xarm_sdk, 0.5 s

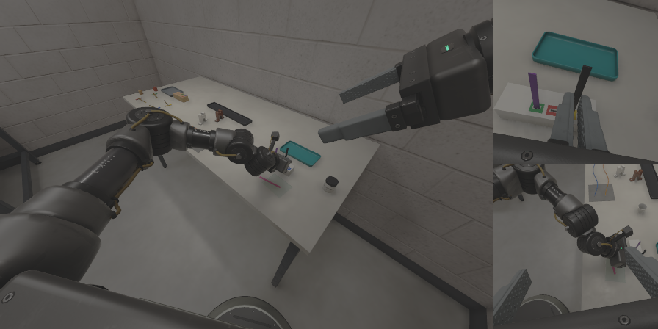R 389 -79 423, 35 69 -64, 92 -37 10, 110. L 655 -37 85, 74 -42 -53, -50 -86 -2, 7. Camera 131 16 539, 71 14 -70, 19 -98 0
right.set_servo_cartesian([388.6, -78.9, 423.1, 170.9, -49.5, 75.1])
right.set_gripper_position(850)
left.set_servo_cartesian([654.7, -37.4, 85.3, -177.7, -58.2, -32.3])
left.set_gripper_position(51)

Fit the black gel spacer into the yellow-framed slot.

right.set_servo_cartesian([388.4, -78.7, 423.3, 170.9, -49.5, 75.1])
left.set_servo_cartesian([654.9, -37.6, 80.2, -177.7, -58.2, -32.3])
left.set_gripper_position(0)
